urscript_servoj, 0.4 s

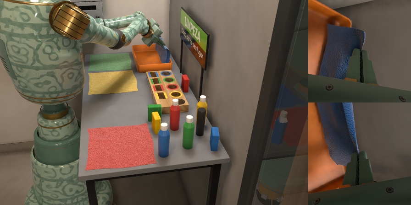R joints 58 -25 -31 37 138 66 136, 680 71 136, 74 -2 -67, 64 -28 71, 2. L joints 56 6 -26 51 16 -60 -64, 753 219 130, 75 11 -65, 65 -29 70, 2. Torso joints 348. Base. Camera -298 -1272 763, 48 70 -52, 82 -57 0
servoj([1.0181, -0.4309, -0.5344, 0.6405, 2.4126, 1.1581, 2.3796]) # right
rq_move(250) # right
servoj([0.9768, 0.1092, -0.4620, 0.8842, 0.2767, -1.0426, -1.1222]) # left
rq_move(250) # left
set_torso([0.348])
set_base([0.000, 0.000, 0.0000])

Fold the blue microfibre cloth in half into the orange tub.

servoj([0.9498, -0.4289, -0.5596, 0.7002, 2.4077, 1.1884, 2.3841]) # right
rq_move(251) # right
servoj([0.9031, 0.1392, -0.4554, 0.9754, 0.2905, -1.0970, -1.1198]) # left
rq_move(255) # left
set_base([0.000, 0.000, 0.0002])
